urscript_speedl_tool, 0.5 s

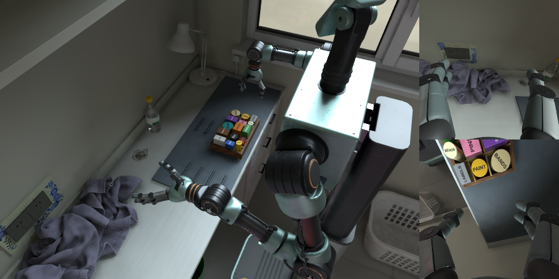R 196 1040 1248, 0 100 0, -77 0 64, 90, tips 0 -54 145, 12 53 147, -12 53 147. L -198 857 595, -89 19 42, 43 0 90, 126, tips 0 75 145, 12 -74 147, -12 -74 147. Base. Camera 1210, -1 74 67, 100 1 0

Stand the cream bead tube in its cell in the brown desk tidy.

halt
